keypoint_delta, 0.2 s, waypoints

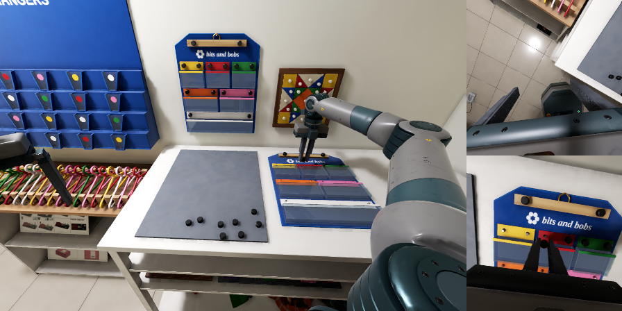R 326 485 718, 0 100 0, 100 0 -4, 18. L -447 325 273, 0 100 0, 82 0 57, 128. Base. Head -35 33. Camera 1343, 0 55 84, 100 0 0

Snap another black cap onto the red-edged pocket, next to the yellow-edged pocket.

R500502503520501499485500501 L500500500500500500500500500 B501500500 E501500
